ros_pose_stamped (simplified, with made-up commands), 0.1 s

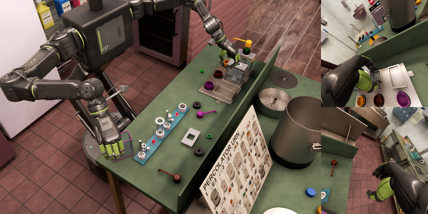R 541 -397 264, 1 0 -100, 93 -37 1, 50, tips 15 14 124, 21 79 125, 4 80 125, -12 80 122, -27 82 109. L 544 367 170, 4 -1 -100, -92 -39 -3, 32, tips 15 -24 124, 24 -71 125, 6 -71 125, -10 -40 66, -21 -39 59. Base. Camera 1033 -721 1066, -45 52 -73, 76 65 -1
right_pose: {position: {x: 0.5408, y: -0.3969, z: 0.2645}, orientation: {x: 0.826, y: 0.563, z: 0.002, w: 0.002}}
right_gripper: {position: 0.0503}
right_thumb: {thumb_x: 0.0150, thumb_y: 0.0142, thumb_z: 0.1241}
right_index: {index_x: 0.0210, index_y: 0.0794, index_z: 0.1252}
right_middle: {middle_x: 0.0041, middle_y: 0.0797, middle_z: 0.1254}
right_ring: {ring_x: -0.0124, ring_y: 0.0799, ring_z: 0.1218}
right_little: {little_x: -0.0272, little_y: 0.0817, little_z: 0.1091}
left_pose: {position: {x: 0.5437, y: 0.3670, z: 0.1697}, orientation: {x: -0.833, y: 0.554, z: -0.019, w: 0.004}}
left_gripper: {position: 0.0318}
left_thumb: {thumb_x: 0.0151, thumb_y: -0.0240, thumb_z: 0.1242}
left_index: {index_x: 0.0237, index_y: -0.0706, index_z: 0.1254}
left_middle: {middle_x: 0.0063, middle_y: -0.0710, middle_z: 0.1248}
left_ring: {ring_x: -0.0097, ring_y: -0.0399, ring_z: 0.0656}
left_little: {little_x: -0.0210, little_y: -0.0386, little_z: 0.0591}
base: {forward: 0.0000, left: 0.0000, turn_left: 0.000}

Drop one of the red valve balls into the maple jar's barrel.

right_pose: {position: {x: 0.5407, y: -0.3965, z: 0.2646}, orientation: {x: 0.826, y: 0.563, z: 0.002, w: 0.002}}
right_gripper: {position: 0.0506}
right_thumb: {thumb_x: 0.0151, thumb_y: 0.0148, thumb_z: 0.1245}
right_index: {index_x: 0.0209, index_y: 0.0797, index_z: 0.1252}
right_middle: {middle_x: 0.0040, middle_y: 0.0795, middle_z: 0.1254}
right_ring: {ring_x: -0.0125, ring_y: 0.0806, ring_z: 0.1217}
right_little: {little_x: -0.0271, little_y: 0.0818, little_z: 0.1091}
left_pose: {position: {x: 0.5330, y: 0.3161, z: 0.1526}, orientation: {x: -0.823, y: 0.568, z: -0.015, w: 0.005}}
left_gripper: {position: 0.0266}
left_thumb: {thumb_x: 0.0151, thumb_y: -0.0300, thumb_z: 0.1231}
left_index: {index_x: 0.0237, index_y: -0.0676, index_z: 0.1254}
left_middle: {middle_x: 0.0063, middle_y: -0.0680, middle_z: 0.1248}
left_ring: {ring_x: -0.0097, ring_y: -0.0399, ring_z: 0.0646}
left_little: {little_x: -0.0207, little_y: -0.0386, little_z: 0.0592}
base: {forward: 0.0000, left: -0.0002, turn_left: 0.000}
